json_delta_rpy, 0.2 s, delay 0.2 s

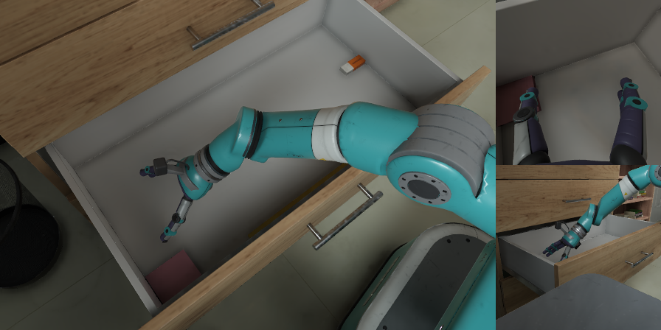R 644 235 69, 37 65 -66, 87 -49 1, 106, tips 0 -64 122, 10 63 123, -10 63 123. Camera 381 332 720, 27 -36 -89, -75 -66 4

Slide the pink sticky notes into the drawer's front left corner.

{"arm": {"position": {"x": -21.2, "y": -21.3, "z": 35.8}, "rotation": {"roll": -0.3, "pitch": -0.5, "yaw": 0.1}}}
